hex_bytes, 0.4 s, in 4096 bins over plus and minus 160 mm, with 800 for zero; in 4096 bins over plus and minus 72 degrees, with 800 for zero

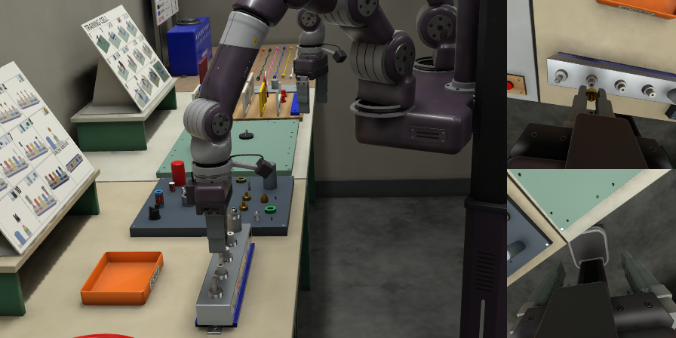R 127 493 1787, 0 100 0, 51 0 86, 94. L -93 551 1123, 0 100 0, 11 0 99, 18. Base. Camera 648, -2 35 94, 100 6 0

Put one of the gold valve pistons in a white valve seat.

8008008008008008000007F77FC8DB800800800FFF800800800
